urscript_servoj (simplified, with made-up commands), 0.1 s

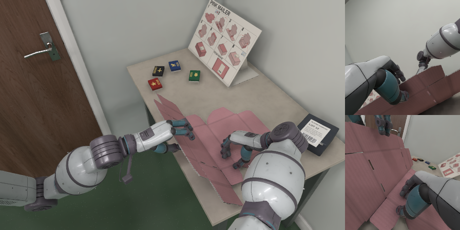R joints 97 22 -62 47 107 -85 -64, 857 -96 28, -27 11 -96, 7 99 10, 33, tips 22 32 154, 30 85 154, 6 85 154. L joints 45 13 -29 130 -11 -58 25, 708 -7 186, 71 -17 -69, -66 18 -73, 33, tips 21 -31 154, 30 -84 155, 6 -84 154. Torso joints 392. Base. Camera 390 -424 864, 39 57 -72, 78 -62 -7
right: servoj([1.7007, 0.3827, -1.0846, 0.8244, 1.8664, -1.4754, -1.1091])
right: rq_move(185)
right: set_thumb([0.022, 0.032, 0.154])
right: set_index([0.030, 0.085, 0.154])
right: set_middle([0.006, 0.085, 0.154])
left: servoj([0.7937, 0.2214, -0.5102, 2.2727, -0.1972, -1.0141, 0.4368])
left: rq_move(184)
left: set_thumb([0.021, -0.031, 0.154])
left: set_index([0.030, -0.084, 0.155])
left: set_middle([0.006, -0.084, 0.154])
set_torso([0.392])
set_base([0.000, 0.000, 0.0000])

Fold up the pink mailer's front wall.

right: servoj([1.6908, 0.3773, -1.0808, 0.8097, 1.8724, -1.4727, -1.1249])
right: rq_move(176)
right: set_thumb([0.020, 0.029, 0.155])
left: servoj([0.9380, 0.2311, -0.5401, 2.1735, -0.1649, -1.0308, 0.4927])
left: rq_move(189)
left: set_thumb([0.021, -0.033, 0.154])
set_torso([0.391])
set_base([0.000, 0.000, 0.0001])
